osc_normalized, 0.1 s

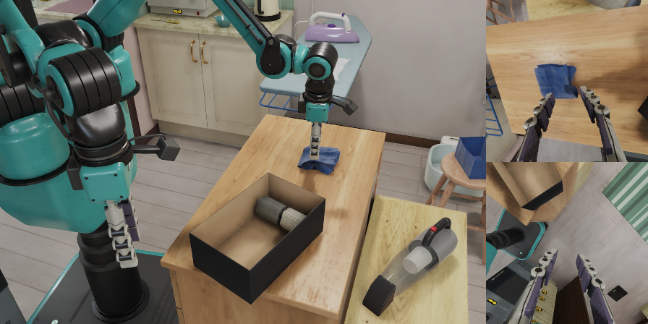R 390 -440 257, 0 1 -100, 35 -94 -1, 40. L 623 137 84, -1 19 -98, 1 -98 -19, 52. Camera 670 -848 715, -20 80 -57, 98 22 -4

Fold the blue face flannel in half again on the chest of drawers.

[0.000, 0.000, 0.000, 0.000, 0.000, 0.000, 0.31, 0.017, -0.005, -0.011, 0.001, 0.001, -0.042, 0.10]
